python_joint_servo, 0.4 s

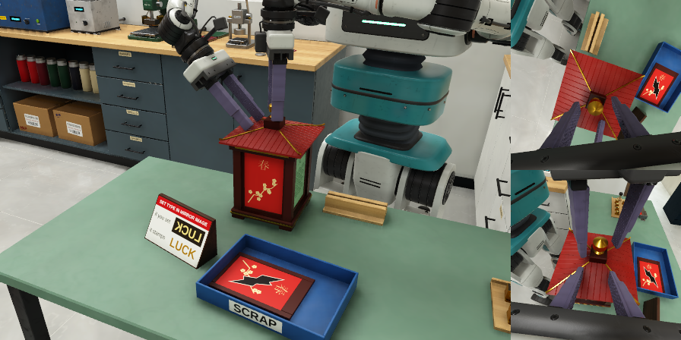R joints -48 130 27 103 -14 55 79, 409 -173 221, -14 69 -71, 98 20 0, 51. L joints 99 -9 -85 75 -82 96 -146, 398 -120 252, 0 0 -100, 77 63 0, 64. Torso joints 402. Base. Camera 1132 348 555, -72 -51 -46, -58 81 1
right.servo_j([-0.842, 2.261, 0.479, 1.790, -0.249, 0.967, 1.387])
right.gripper.move(0.051)
left.servo_j([1.729, -0.151, -1.478, 1.308, -1.439, 1.675, -2.552])
left.gripper.move(0.064)
torso.move(0.402)
base.move(0.000, 0.000, 0.000)

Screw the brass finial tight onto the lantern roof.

right.servo_j([-0.721, 2.223, 0.443, 1.727, -0.254, 1.123, 1.408])
left.servo_j([1.731, -0.153, -1.476, 1.305, -1.436, 1.678, -2.552])
